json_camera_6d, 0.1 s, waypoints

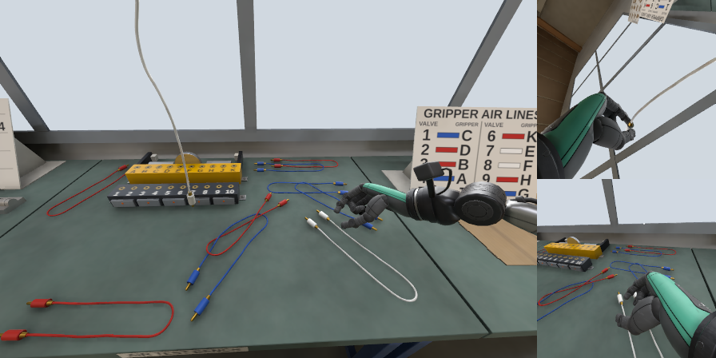R 173 87 448, -67 62 41, -5 -59 81, 17, tips 15 24 124, 15 70 125, 7 43 74, -10 41 66, -22 40 59. L -130 -391 126, -4 -69 72, -100 2 -4, 2, tips 15 -35 124, 16 -60 126, 7 -44 64, -10 -43 57, -22 -41 52. Base. Camera 425, 1 -81 -58
{"right": {"position": [0.173, 0.087, 0.448], "rotation": [-0.738, -0.520, -0.430, -0.055, -0.588, 0.807], "gripper": 0.017, "thumb": [0.015, 0.024, 0.124], "index": [0.015, 0.070, 0.125], "middle": [0.007, 0.043, 0.074], "ring": [-0.010, 0.041, 0.066], "little": [-0.022, 0.040, 0.059]}, "left": {"position": [-0.130, -0.391, 0.126], "rotation": [-0.016, 0.724, 0.690, -0.999, 0.018, -0.043], "gripper": 0.002, "thumb": [0.015, -0.035, 0.124], "index": [0.016, -0.060, 0.126], "middle": [0.007, -0.044, 0.064], "ring": [-0.010, -0.043, 0.057], "little": [-0.022, -0.041, 0.052]}, "base": [0.000, 0.000, 0.000]}

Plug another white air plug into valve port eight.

{"right": {"position": [0.173, 0.087, 0.448], "rotation": [-0.738, -0.521, -0.430, -0.055, -0.588, 0.807], "gripper": 0.017, "thumb": [0.014, 0.025, 0.124], "index": [0.015, 0.070, 0.125], "middle": [0.006, 0.044, 0.074], "ring": [-0.010, 0.041, 0.066], "little": [-0.021, 0.040, 0.059]}, "left": {"position": [-0.130, -0.391, 0.126], "rotation": [-0.016, 0.724, 0.690, -0.999, 0.018, -0.043], "gripper": 0.000, "thumb": [0.016, -0.045, 0.122], "index": [0.018, -0.050, 0.123], "middle": [0.007, -0.044, 0.064], "ring": [-0.010, -0.043, 0.057], "little": [-0.022, -0.041, 0.052]}, "base": [0.000, 0.000, 0.000]}
